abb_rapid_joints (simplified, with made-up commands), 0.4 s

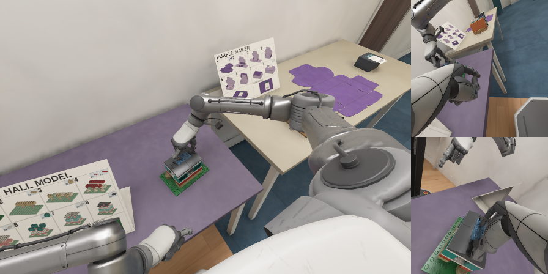R joints 40 55 -53 96 103 -62 -68, 560 -225 127, -1 9 -100, -16 98 9, 22, tips 15 24 122, 17 77 123, 7 49 68, -11 46 60. L joints 50 35 -87 132 -158 62 -124, 272 -33 128, -8 -6 -99, -50 87 -1, 0, tips 27 -85 102, 31 -119 131, 5 -43 71, -11 -40 63. Torso joints 823. Base. Camera 121 -43 779, 55 -35 -75, -54 -84 0
T_ROB_R: MoveAbsJ [40.0,54.6,-52.6,96.1,103.4,-61.8,-68.1], v10, fine, tool0;
T_ROB_R: g_MoveTo 22.5;
T_ROB_R: Set_thumb [15.4,24.3,122.3];
T_ROB_R: Set_index [17.0,77.5,122.9];
T_ROB_R: Set_middle [6.6,48.5,67.8];
T_ROB_R: Set_ring [-10.8,46.2,60.4];
T_ROB_L: MoveAbsJ [50.2,34.6,-87.4,131.7,-157.7,61.8,-124.4], v10, fine, tool0;
T_ROB_L: g_MoveTo 0.0;
T_ROB_L: Set_thumb [27.2,-84.9,101.7];
T_ROB_L: Set_index [31.3,-118.9,131.3];
T_ROB_L: Set_middle [5.3,-43.2,70.6];
T_ROB_L: Set_ring [-10.6,-40.3,63.1];
Set_torso [823.2];
Set_base [0.0,0.0,0.0];

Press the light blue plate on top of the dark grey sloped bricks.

T_ROB_R: MoveAbsJ [40.1,55.0,-52.5,96.8,103.4,-61.9,-67.5], v10, fine, tool0;
T_ROB_R: g_MoveTo 26.1;
T_ROB_R: Set_thumb [15.5,21.9,122.3];
T_ROB_R: Set_index [17.0,80.3,123.0];
T_ROB_R: Set_middle [6.6,48.3,68.6];
T_ROB_L: Set_thumb [27.3,-84.7,101.9];
T_ROB_L: Set_index [31.4,-118.9,131.3];
T_ROB_L: Set_middle [5.5,-43.0,69.4];
T_ROB_L: Set_ring [-10.6,-40.4,63.0];
Set_base [0.1,-0.1,0.0];
